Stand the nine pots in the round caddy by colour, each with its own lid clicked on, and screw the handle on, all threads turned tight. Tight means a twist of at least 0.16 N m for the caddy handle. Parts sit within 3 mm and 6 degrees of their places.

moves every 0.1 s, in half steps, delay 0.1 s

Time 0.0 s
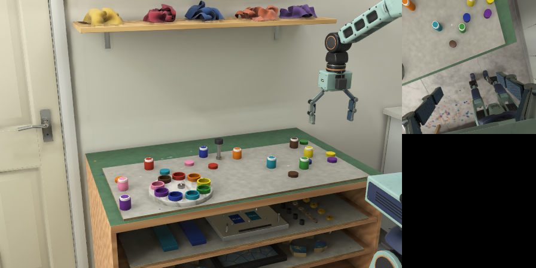C519 R607618635500600501597500524138e645512565

hold
B502502501
B509507503
B517514507
B525521510
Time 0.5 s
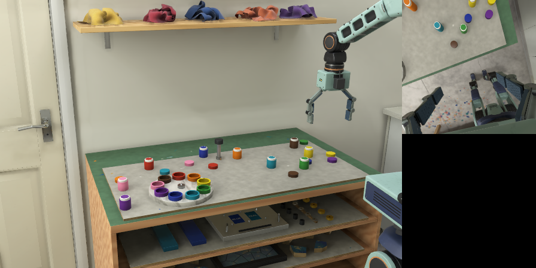C519 R605618637499600501597500525138e644512566

B532527513
B536531514
B539534516
B539534516
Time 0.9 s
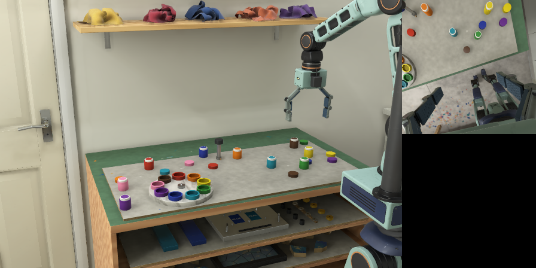C519 R585619646499600501596500528138e629512575

B538532515
B535530514
B530526512
B524520510
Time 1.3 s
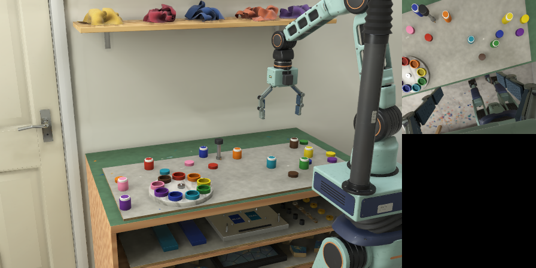C519 R563619655500600501594500533138e609512586

B516513507
B507506503
hold
hold
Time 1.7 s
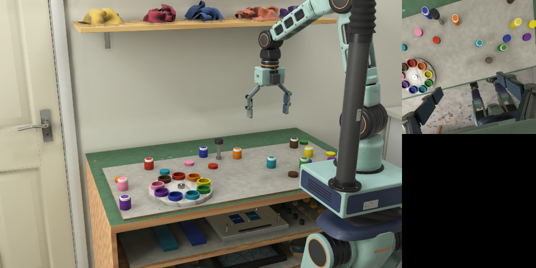C519 R555619658500600501594500534138e600512591

hold
hold
hold
hold
R510516504500500500460
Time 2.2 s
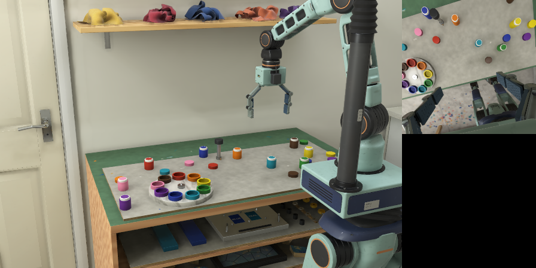C519 R555618657500600501594500534138e600512591

R521534508502502501460
R534554514503504502460
R544568516504504500460
R548578518504504500460
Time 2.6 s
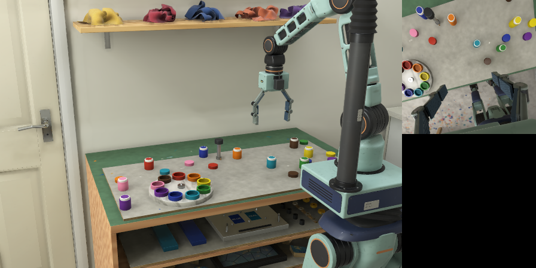C519 R559625659499600502594500533113e600512593

R548580518504504500460
R549580519503506502469
R549582519503506502500
R548582518504504500500
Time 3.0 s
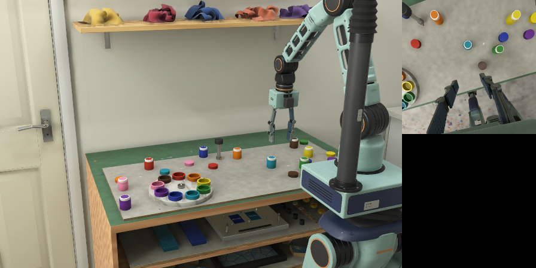C519 R571646664498600505596501529053e596516603

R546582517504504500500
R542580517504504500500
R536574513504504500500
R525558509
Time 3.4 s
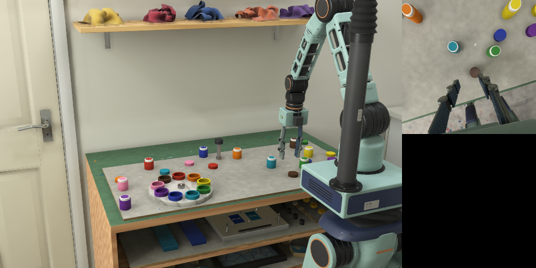C519 R581664668498600507597500526054e594522617

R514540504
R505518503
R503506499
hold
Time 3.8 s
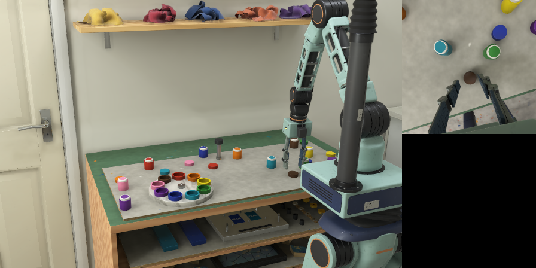C519 R584671669498600508597500525054e594525621

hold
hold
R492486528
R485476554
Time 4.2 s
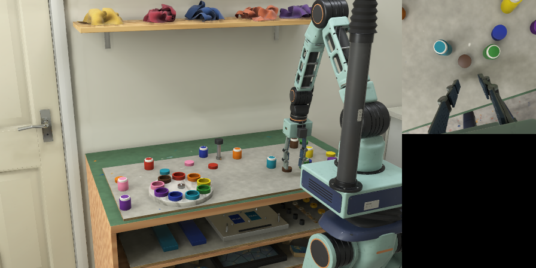C519 R584671669498600508597500525054e594525621

R482494562
R485518554
R490518534
hold
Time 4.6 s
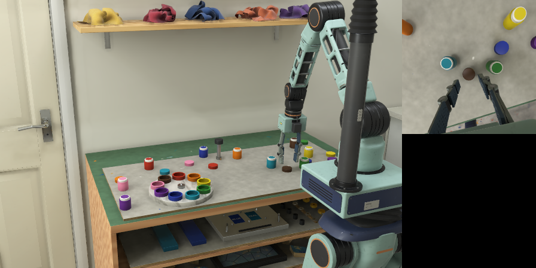C519 R581670681498600508597500525054e592528626

hold
hold
R502522501
R503540502
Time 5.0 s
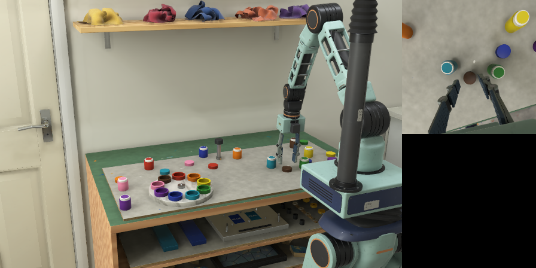C519 R580671682498600508597500525054e592529627

R503538502
R500524500502500501472
R501512498
hold
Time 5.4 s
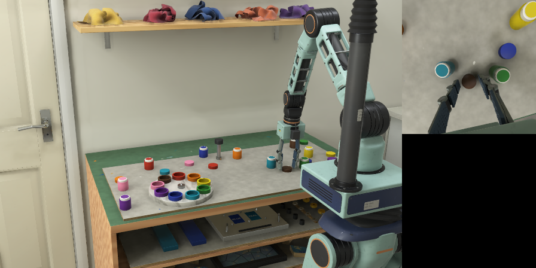C519 R581678682498600508597500525053e591533632

hold
R499500502
hold
hold
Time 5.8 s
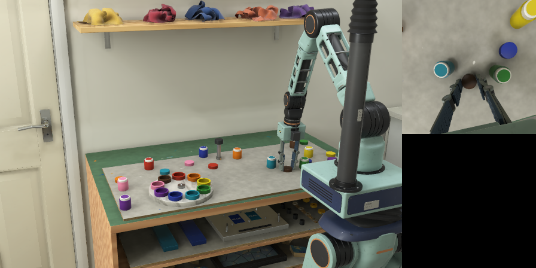C519 R581679682497600509597500525039e592534632

hold
hold
R502480501
R501458506
R506442520
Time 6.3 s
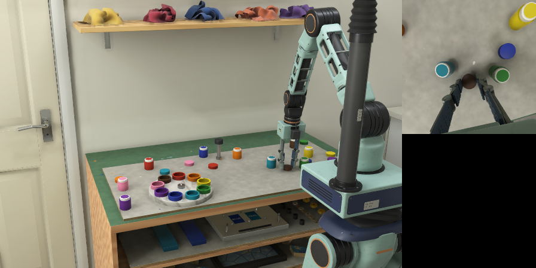C519 R581676683497600509597500525039e592533631

R512438541
R519444564
R523452580
R526462590
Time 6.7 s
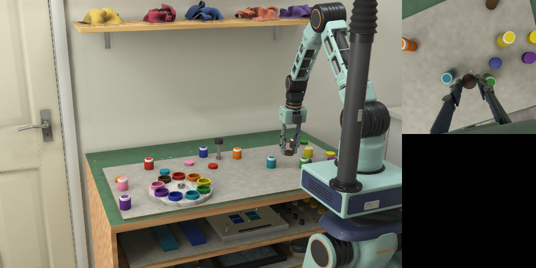C519 R584663693497600509597500525039e595529627

R529470594
R529476596
R528482598
R528490598
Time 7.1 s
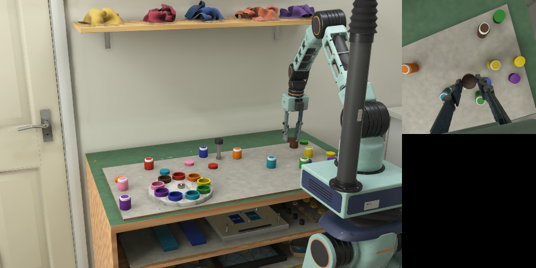C519 R591656714497600508597500525039e598535635

R527498600
R529506601
R528514598
R526522590
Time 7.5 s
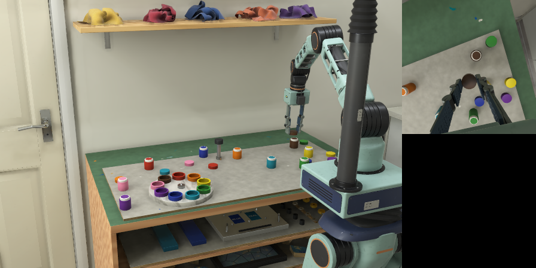C519 R597656735498600508597500525039e602549648

R523528580
R514528556
R508524533
R502512515
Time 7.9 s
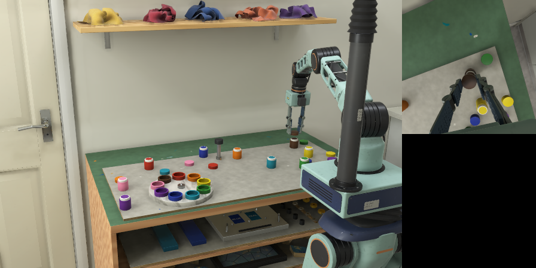C519 R602662750497600508597500525039e605568659

hold
hold
hold
R503512499
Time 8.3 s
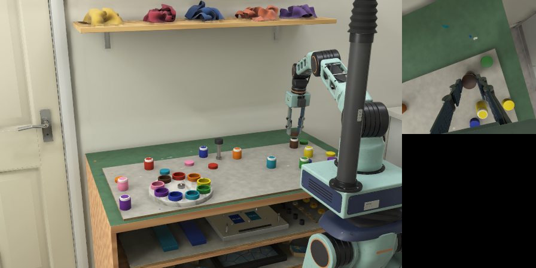C519 R602663751498600509597500525039e606571660

R506524499502500501500
R504526498
R501520498
R500522500501500498500
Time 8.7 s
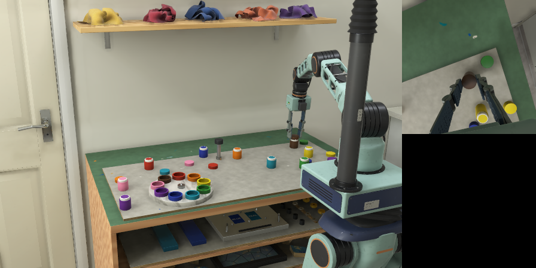C519 R603667751497599510597501525039e606572660

R500532500
R500542500
R501542498
R502544501
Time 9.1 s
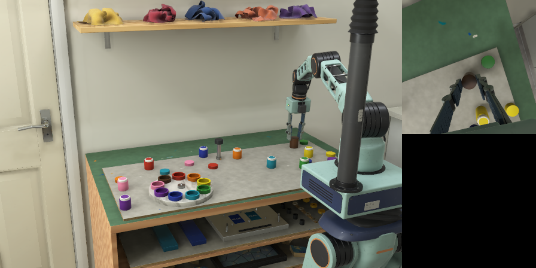C519 R603670751498599511597500525040e606573660

hold
hold
R501530498
R501526498
R499508497
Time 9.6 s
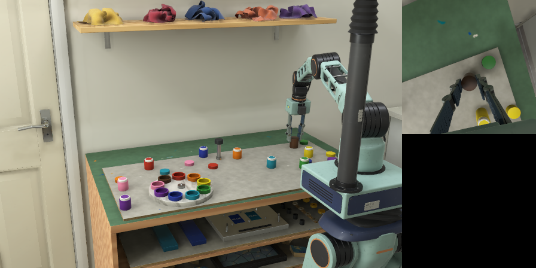C519 R602671751497599511597500525039e606574661

R496486495
R480460483497496501500
R460440470500494500500
R436448455500492500500
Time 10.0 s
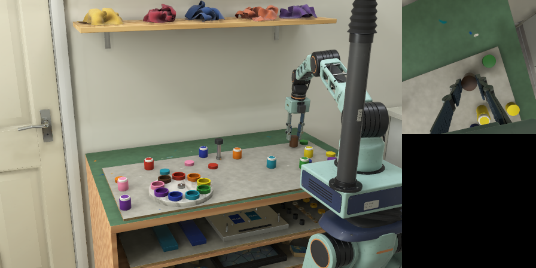C519 R600666749497599510596500527039e604565657

R421466446498490499500
R415474440498488499500
R413476439500488500500
R412478438499488502500e456454458
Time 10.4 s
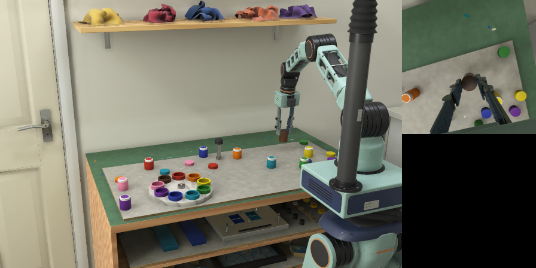C519 R585659738497599510594499533039e597555651

R413482439497488501500e456464461
R413484439498488499500
R413484439500488500500
R410486437499488502500
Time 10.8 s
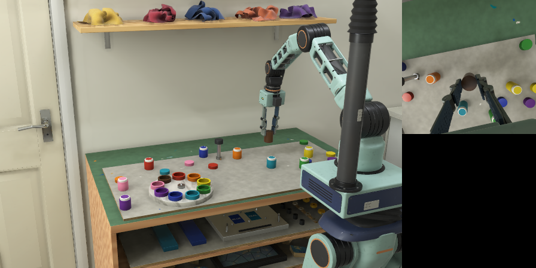C519 R563654723496599510590499543039e586544640

R412488438499488502500
R413490439500488500500
R412490438500486500500
R410494437498486499500
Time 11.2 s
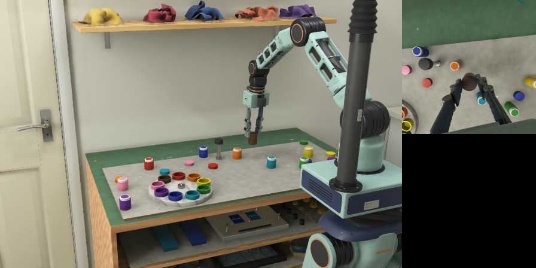C519 R546652711495599510587500550039e580540634

R411496439500488500500
R411498439499488502500
R412498438499488502500
R412502438500488500500
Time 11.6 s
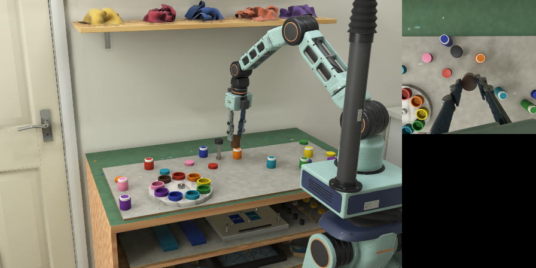C519 R526651697494599509581500558039e573539627

R412504438500488500500
R413506439500488500500
R410506437501488503500
R412508438501488503500
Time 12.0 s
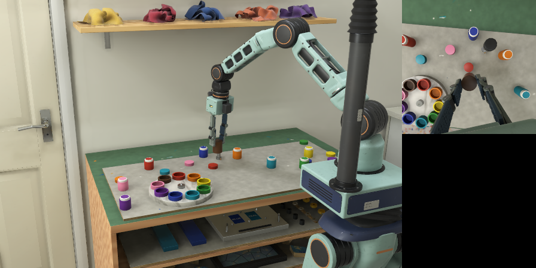C519 R506652683493599508576500565039e564541622

R412510438500486500500
R412512440500488500500
R411514439501488503500
R412516438501488503500
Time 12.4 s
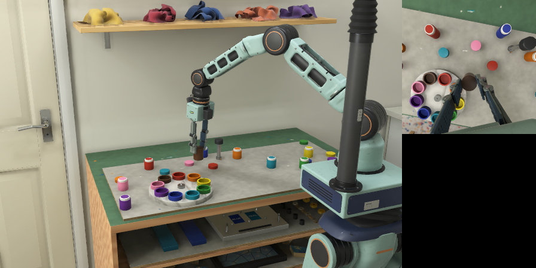C519 R487654670493599508569500572039e555546617

R412518438500488500500
R413520439500488500500
R419520445501488503500
R436516455501490503500
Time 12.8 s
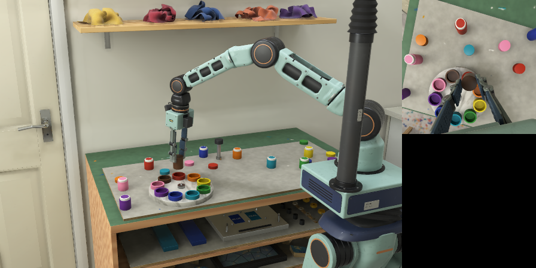C519 R467658656492599507562500578039e544556612

R455510467499494502500
R475506484499496502500
hold
hold
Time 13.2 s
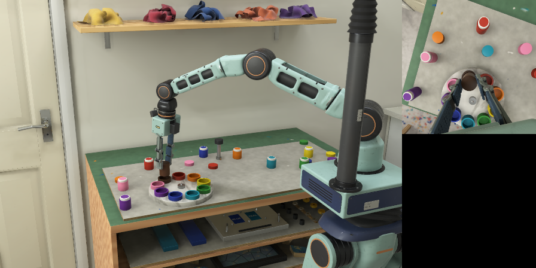C519 R457661649491599507558500582039e539563609

hold
R502504497
R502510497502500501500
R502514497
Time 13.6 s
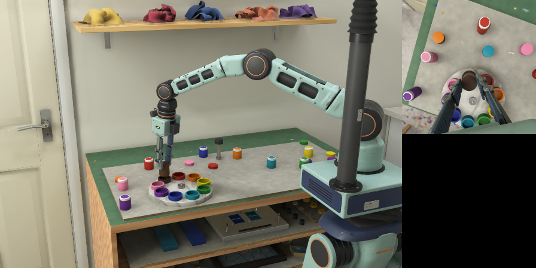C519 R457661649490599506558501582039e539563609

R500516500
R500522500
R500522500
R500514500
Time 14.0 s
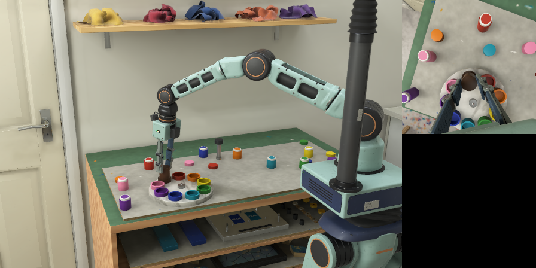C519 R457665648490599507558500582039e538564609

hold
hold
hold
R500500500501500498510
R500500500501500498508
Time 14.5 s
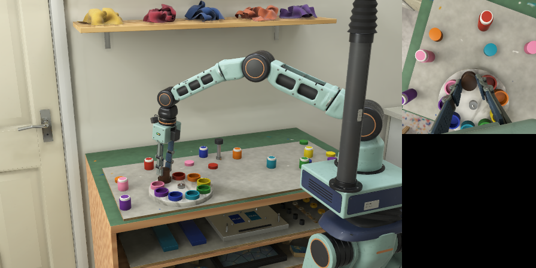C519 R457667648490599507558500582039e538565609

hold
hold
R502488501
R500466500
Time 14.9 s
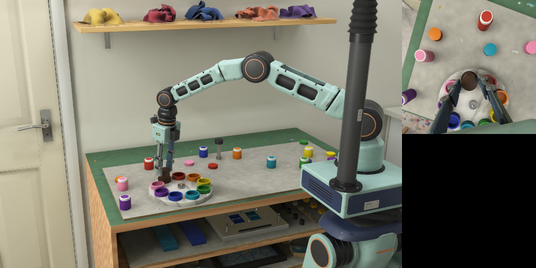C519 R457667648490599507558499582047e538565609

R507446504499502502500
R519436514499504502500
R542446531500506500507
R564470545502508501500
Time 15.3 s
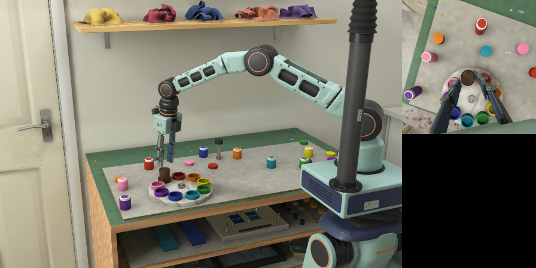C519 R459656650490599507559500581047e541559609

R580490557502510501500
R586498563502512501500
R589502565500514500500
R590504563500514500500
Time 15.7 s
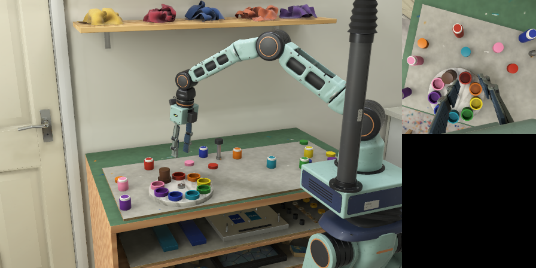C519 R475652661489599510565500576054e551547612

R589504565502512501500
R590504563502512501500
R590504563502512501500
R587504564502512501500
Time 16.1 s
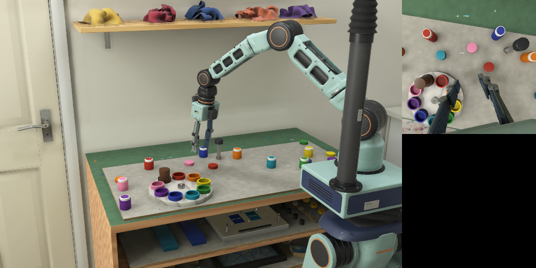C519 R497654677489599512573500569054e563540619

R588506562502512501500
R590506563502514501500
R587508564502514501500
R587508564503512499500e528500522
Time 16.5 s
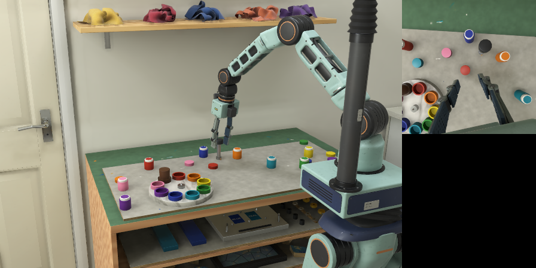C519 R514655689489598514578500562054e570538623

R587508564503512499500e528500522
R588506562502512501500e534502528
R588508562502512501500
R587510564502512501500
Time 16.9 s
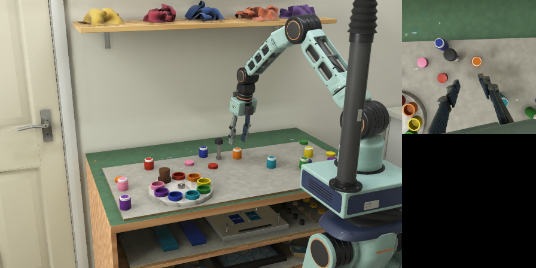C519 R534656704489598516584500555054e577538629

R586510563502514501500
R589512565503514499500
R587510564503512499500
R588512562502512501500
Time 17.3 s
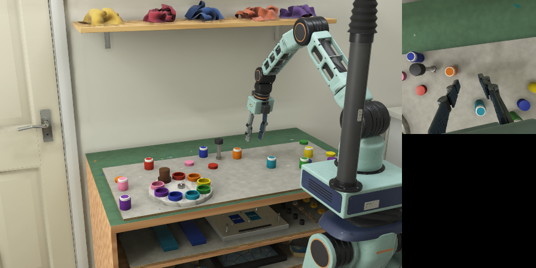C519 R556659719491598518589500545054e587542639

R589512565503512502500
R587512564504512500500
R586512563503512499500
R588514562503514499500
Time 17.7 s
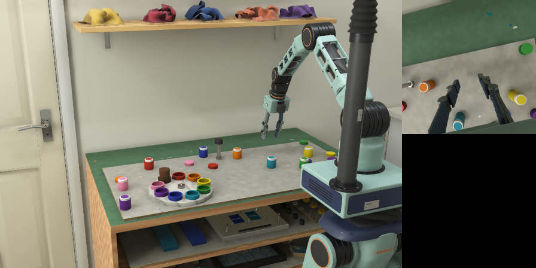C519 R573661732491597521593500538054e594546645

R589516565503514502500
R589516565503512502500
R587514564504512500500
R586514563503512499500
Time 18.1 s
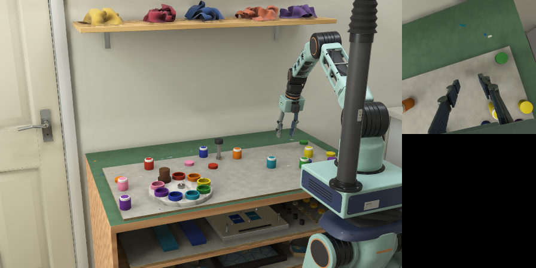C519 R593664746493597523596501529054e603555653

R584518562503512499500
R579522559504512500500
R565524548504510500500
R544522532503506499500
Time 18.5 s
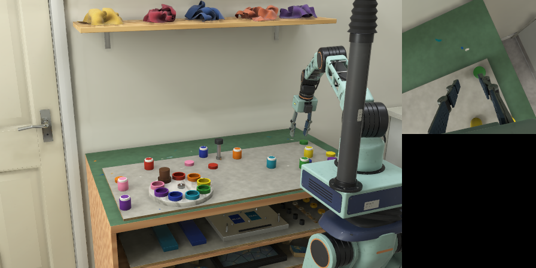C519 R611668759495597525598500520054e612570660

R521518515
R508508505
hold
hold
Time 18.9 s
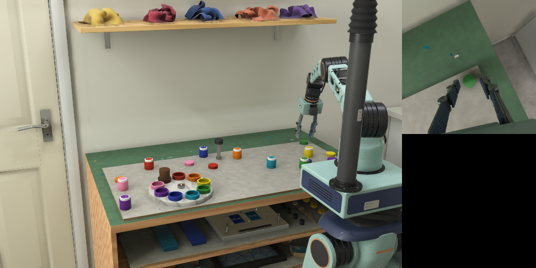C519 R618672763495597526599500517054e615578662

R497500501500502500500
hold
R500500500
R500510500
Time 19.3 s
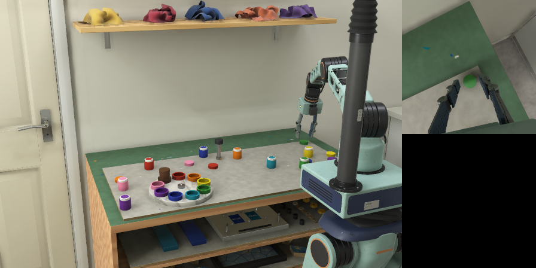C519 R617672764496597526599500516054e615578662

R500526500
R498532499
R498524499
R500512500500500500472
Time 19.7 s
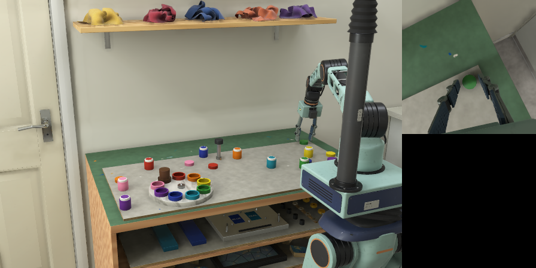C519 R617676764496597526599500516054e615580663

R500508500
hold
hold
hold
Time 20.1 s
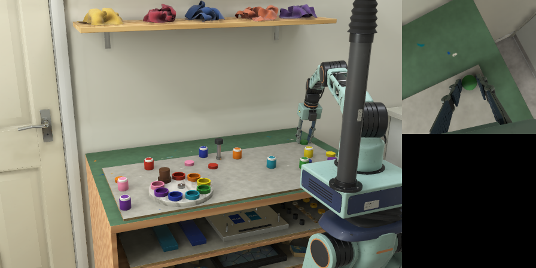C519 R617678764496597525599500516040e615582663

hold
hold
R499486490
R495470478
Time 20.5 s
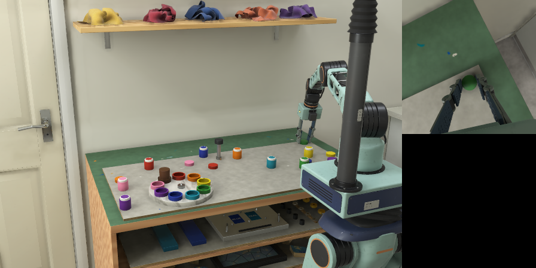C519 R617678764496597526599500516039e615582663

R488458455
R485456434
R482456416
R480462407
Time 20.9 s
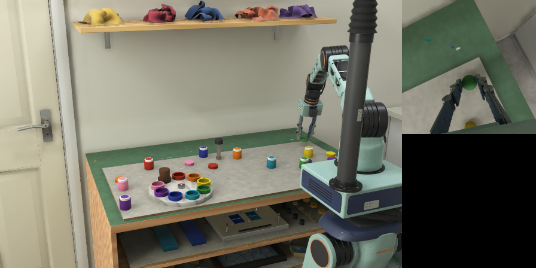C519 R615670755496596526599500516039e613564657

R477470401
R477474401
R479478402
R477482401
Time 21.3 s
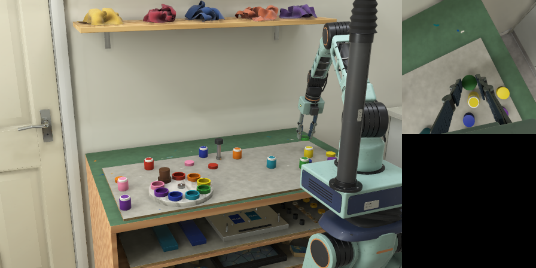C519 R610662731496596527599500516039e610539642

R477488401
R477492401
R475498400
R477502401
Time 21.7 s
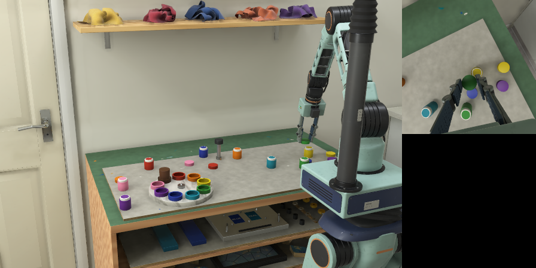C519 R605660712496596526599500516039e608530632

R479508409
R483516421
R487520445
R492518467
